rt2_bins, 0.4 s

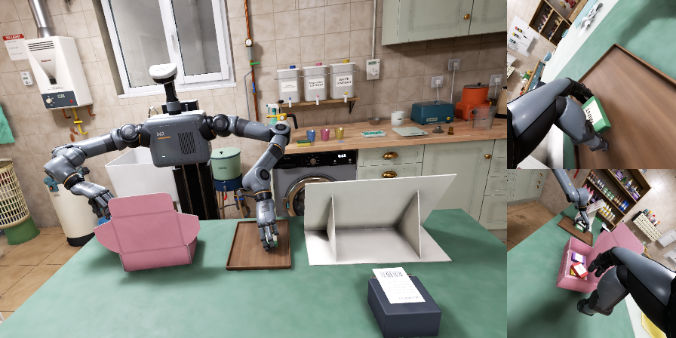R 541 -192 170, 7 15 -99, 34 92 17, 60, tips 17 8 123, 27 85 125, 6 85 125, -16 85 121. L 595 374 22, 1 17 -98, -100 6 0, 84, tips 16 3 124, 28 -97 125, 6 -97 125, -13 -41 67. Base. Camera 1459 337 614, -94 1 -35, 5 99 -10

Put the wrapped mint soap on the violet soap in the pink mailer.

0 128 128 128 128 128 128 95 128 128 128 128 128 128 128 128 128 128 128 128 128 128 128 128 128 128 106 129 112 129 127 137 129 128 136 128 128 128 126 128 128 128
